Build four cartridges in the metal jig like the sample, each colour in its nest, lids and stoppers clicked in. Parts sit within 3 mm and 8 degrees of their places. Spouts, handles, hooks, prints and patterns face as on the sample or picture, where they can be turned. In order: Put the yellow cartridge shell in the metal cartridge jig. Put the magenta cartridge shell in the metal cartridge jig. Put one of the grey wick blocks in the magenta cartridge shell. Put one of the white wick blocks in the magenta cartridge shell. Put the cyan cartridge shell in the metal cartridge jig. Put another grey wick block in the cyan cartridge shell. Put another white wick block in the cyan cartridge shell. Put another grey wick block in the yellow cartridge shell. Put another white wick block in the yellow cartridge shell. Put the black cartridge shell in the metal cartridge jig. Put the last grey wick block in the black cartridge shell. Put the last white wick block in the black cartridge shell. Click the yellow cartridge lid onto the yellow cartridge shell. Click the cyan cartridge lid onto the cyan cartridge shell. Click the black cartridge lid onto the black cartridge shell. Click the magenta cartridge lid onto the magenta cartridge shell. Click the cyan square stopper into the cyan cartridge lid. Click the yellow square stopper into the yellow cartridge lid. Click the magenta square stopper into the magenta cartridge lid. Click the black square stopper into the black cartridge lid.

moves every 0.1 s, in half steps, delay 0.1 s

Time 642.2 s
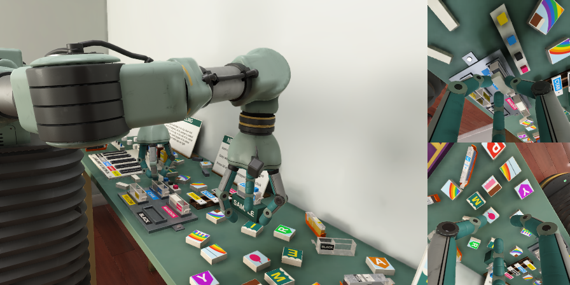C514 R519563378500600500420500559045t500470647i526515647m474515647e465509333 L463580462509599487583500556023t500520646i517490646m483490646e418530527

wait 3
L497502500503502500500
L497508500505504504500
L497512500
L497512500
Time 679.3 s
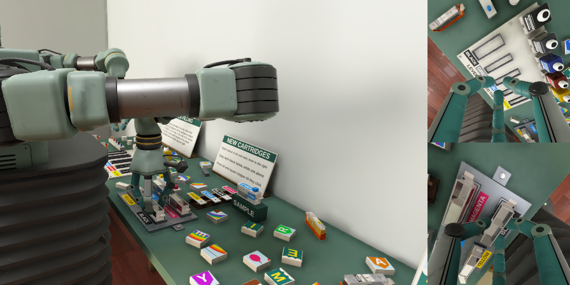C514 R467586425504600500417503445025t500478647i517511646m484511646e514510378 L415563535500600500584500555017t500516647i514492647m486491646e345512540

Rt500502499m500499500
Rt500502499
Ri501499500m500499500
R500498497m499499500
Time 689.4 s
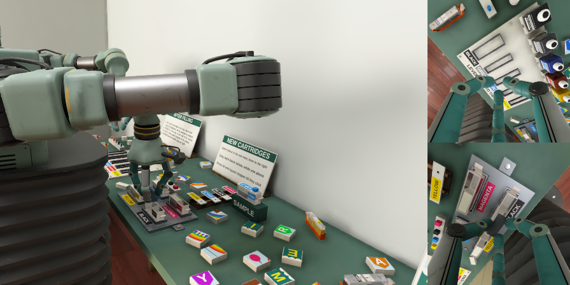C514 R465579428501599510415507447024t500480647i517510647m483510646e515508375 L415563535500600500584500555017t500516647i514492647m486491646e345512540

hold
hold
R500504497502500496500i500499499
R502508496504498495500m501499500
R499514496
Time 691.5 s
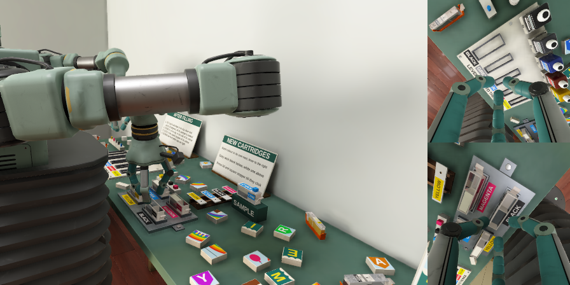C514 R465579428504599512416510447036t500474647i523513647m477513647e515507375 L415563535500600500584500555017t500516647i514492647m486491646e345512540

hold
R486498515498494501500t500498500i501501500m499501500
R474498535496486501500e489492556
R455498564493476500500e474490599
R443498580490468500500e463488620
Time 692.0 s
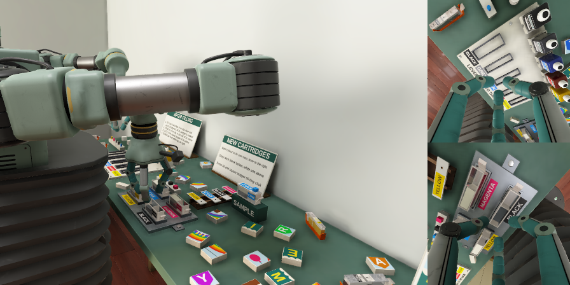C514 R463579430503599511418509444038t500473647i523514647m476513647e514507379 L415563535500600500584500555017t500516647i514492647m486491646e345512540

R432500593488464501500e451494632
R429500598488462501500e441492629
R429498598489462498500
R429498598489462498500
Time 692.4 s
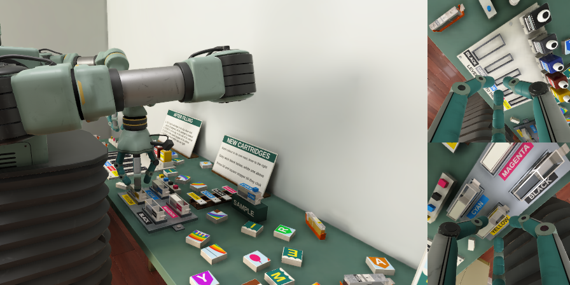C514 R450579448501600503433503426039t500472647i524514647m476514647e502504408 L415564535500600500584500555017t500516647i514492647m486491646e345511540

R432498593489464498500
R438504584492466499500
R456516561494476499500
R474526535497484500500
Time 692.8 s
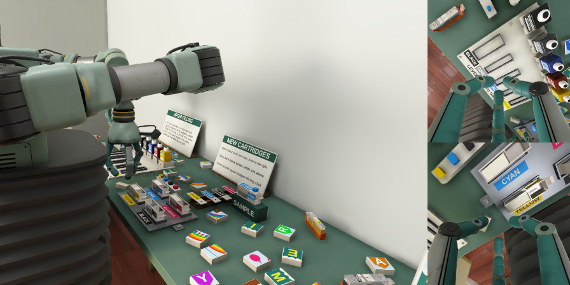C514 R440580464502600497449498414039t500472647i524514647m476514647e491503422 L415564535500600500584500555017t500516647i514492647m486491646e345511540

R490522513
hold
hold
hold
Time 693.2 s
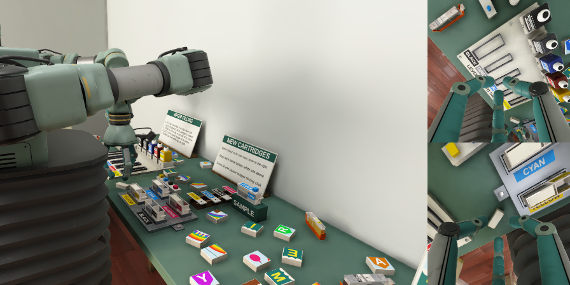C514 R436584468502600495456497410039t500472647i524514647m476514647e487506427 L415563535500600500584500555017t500516647i514492647m486491646e345511540

hold
R496516498500502500500
R496532498
R496542498
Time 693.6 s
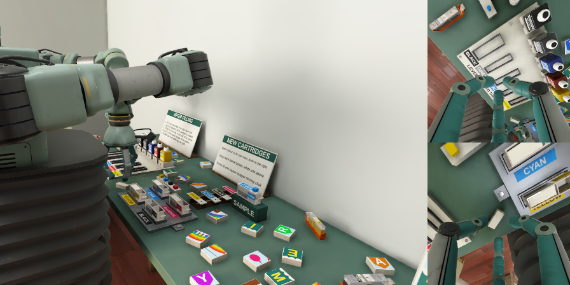C514 R436585468502600495455497411039t500472647i524514647m476514647e487506428 L415563535500600500584500555017t500516647i514492647m486491646e345511540

R497536500502502499500
R498524497
R498512497
hold
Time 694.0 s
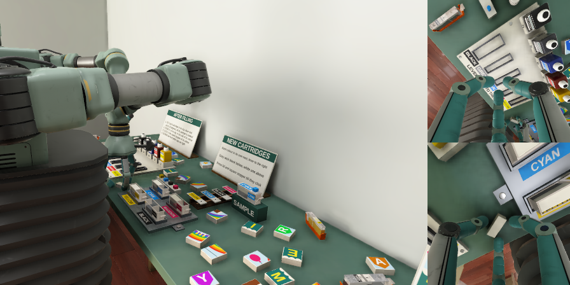C514 R436592468503600496454497411039t500472647i524514647m476514647e486511429 L415564535500600500584500555017t500516647i514492647m486491646e345511540

hold
Rt500504500i496498500m504498500
Rt500505500i496497500m505497500
Rt500505500i496497500
Rt500505500i496497500m504498500
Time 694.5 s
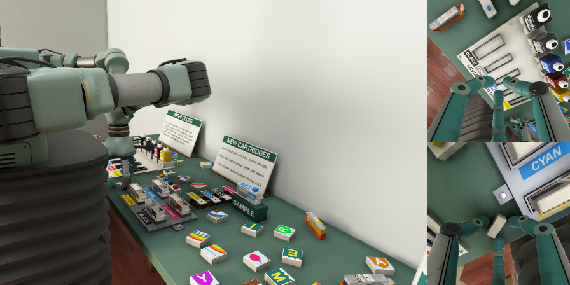C514 R435592469503600496454497411034t500475647i521513647m479512647e486511429 L415563535500600500584500555017t500516647i514492647m486491646e345511540

Rt500503499i496498499m504498499
R500498497t500504499i495497498m505497498
R500496497t500503499i496498498
R500482497m503498499
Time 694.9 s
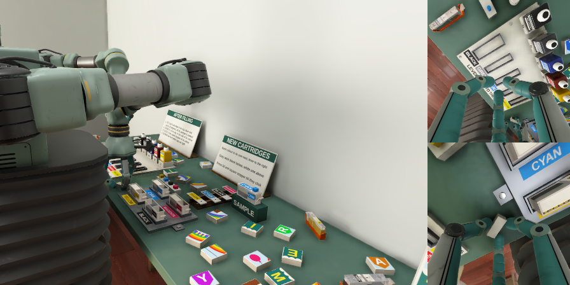C514 R435592469503600496454497411024t500479646i517510646m483510646e486511429 L415563535500600500584500555017t500516647i514492647m486491646e345511540

R500468497
R499454498i498498499
R498452497t500503499
R498464497
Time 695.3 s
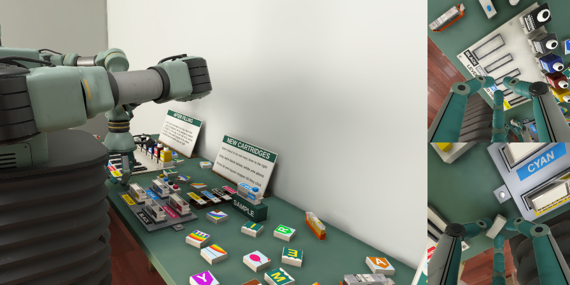C514 R436588469503600496454498411021t500480646i516510645m485509645e486508428 L415563535500600500584500555017t500516647i514492647m486491646e345511540

hold
hold
hold
R504482492500502500500
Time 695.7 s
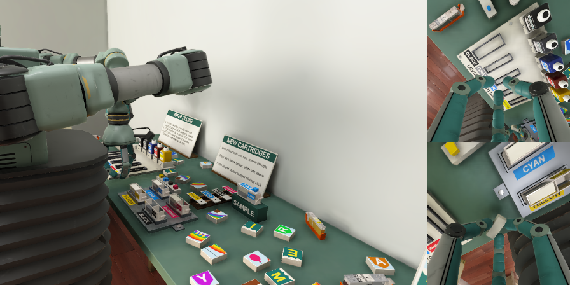C514 R435583468503600496454498411021t500480646i516510645m485509645e486505428 L415563535500600500584500555017t500516647i514492647m486491646e345511540

R511468482500504500500
R532470453500514500500i498497500
R552484426502524499500
R568496404502532499500
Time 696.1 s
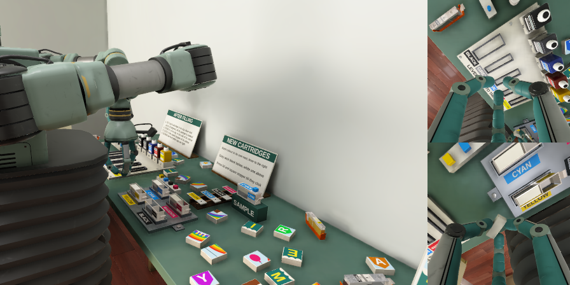C514 R439580464503600496450497414021t500480646i516510646m485509645e489503425 L415564535500600500584500555017t500516647i514492647m486491646e345511540

R573500398502532499500
R574502395500534497500
R572502396500534497500
R569500398500532497500
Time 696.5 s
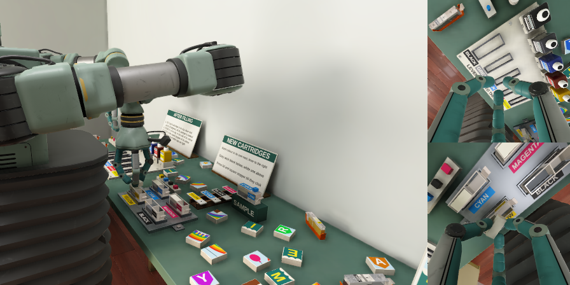C514 R452580446503600496433499426021t500480646i516510646m485509645e502503408 L415563535500600500584500555017t500516647i514492647m486491646e345511540

R565500406500530497500i499497498m499499500
R552500423500524497500
R538498444499518498500t500502499i499497499
R520498467t500503499
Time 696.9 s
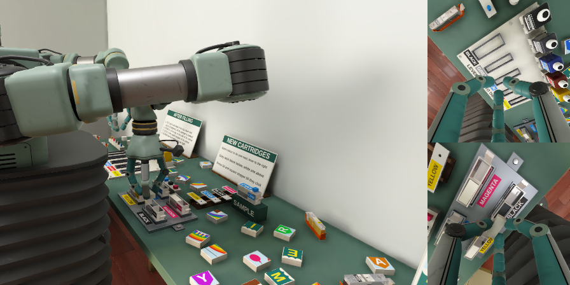C514 R463580430503600497421501439021t500480646i516509646m485509646e511503389 L415563535500600500584500555017t500516647i514492647m486491646e345511540

hold
Ri498497499
Rm500498500
hold
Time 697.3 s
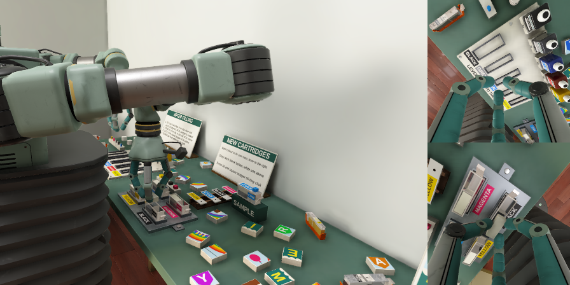C514 R465580428504600496419500441021t500480646i516509646m485509646e512503384 L415564535500600500584500555017t500516647i514492647m486491646e345511540

hold
R499500498500504500500
R500502500
R500508500499506498500
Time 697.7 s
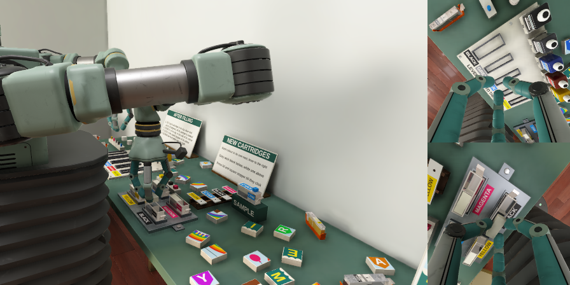C514 R465581428503600496419500442021t500480646i516509646m485509646e512504384 L415563535500600500584500555017t500516647i514492647m486491646e345511540

R499510498
R498512497
R499510498
hold
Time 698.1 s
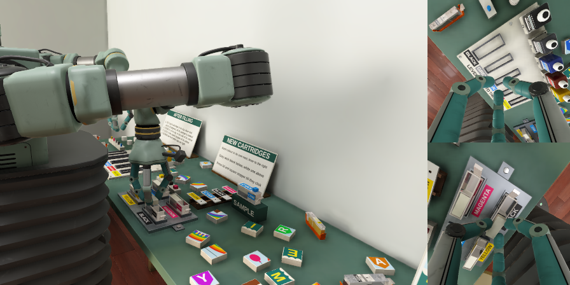C514 R465583428504600495418500443021t500480646i516509646m485509646e512505385 L415563535500600500584500555017t500516647i514492647m486491646e345511540

Rt500502499i499498499m499499500
Rt500501500i500499500m499500501
Rt500499500i501500500m499501500
Rt500498500i502501500m497501500
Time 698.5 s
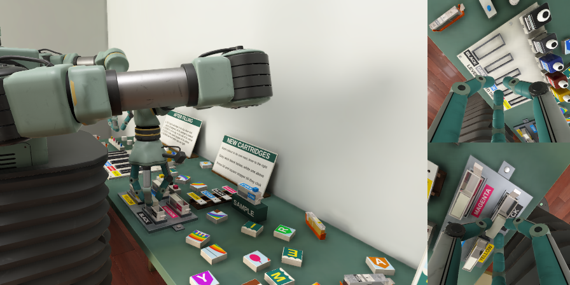C514 R465583428504600495418501443021t500479647i517509646m486508645e512505385 L415563535500600500584500555017t500516647i514492647m486491646e345511540

Rt500497500i503502500m496502501
Rt500496500i504502500m494503501
Ri504502500
Rm494503501
Rm495503501
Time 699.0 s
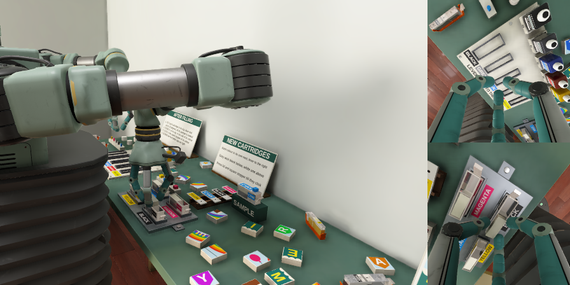C514 R465583428504600495418500443029t500475647i520511646m483510645e512505385 L415563535500600500584500555017t500516647i514492647m486491646e345511540

Rm495503501
Ri501501500m498501501
R498498497
R496496495
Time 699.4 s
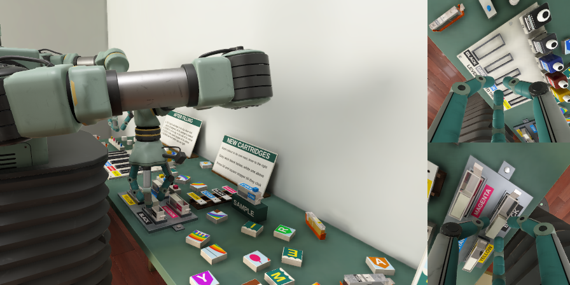C514 R465583428504600495418500443035t500474647i522513646m478513646e512506385 L415563535500600500584500555017t500516647i514492647m486491646e345511540

R496492495
R496486495
R500480497
R500478497
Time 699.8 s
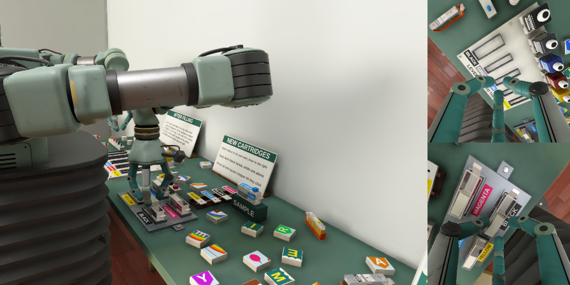C514 R465582428504600495418500443035t500474647i522513646m478513646e512505385 L415563535500600500584500555017t500516647i514492647m486491646e345511540

R502482499
hold
hold
hold
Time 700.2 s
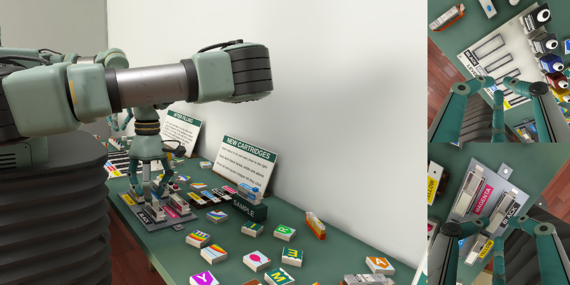C514 R465579428504600495418501443035t500474647i522513646m478513646e512503384 L415563535500600500584500555017t500516647i514492647m486491646e345511540

R500498497501502502500t500504500i497499501m503498500
R502498499505504504500t500505500i497498501m504498500
R504498499506504505500t500505500i496498500m504498500
R504500499506504505500t500505500i495497500m504498500
R504500499505502504500t500505500i495497500m504497500
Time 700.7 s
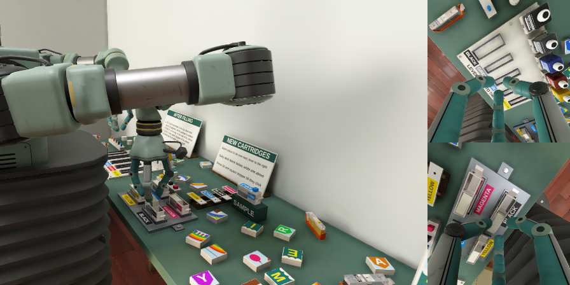C514 R465580428502600497417500445027t500479647i519511647m481511647e513504382 L415563535500600500584500555017t500516647i514492647m486491646e345511540

R503498500505502504500t500505500i496497500m504497500
R503498500504502502500t500505500i495497500m504497500
Rt500505500i495497500m504498500
Rt500505500i495497500m505498500
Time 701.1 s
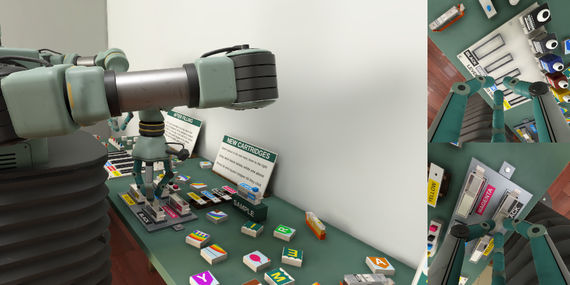C514 R466580429500600500416500446015t500486647i514508647m486508647e514505379 L415563535500600500584500555017t500516647i514492647m486491646e345511540

Rt500505500i495497500m505498500
Rt500505500i495497500m505497500
Rt500505500i495497500m505497500
R498504497t500505500i494497500m505497500
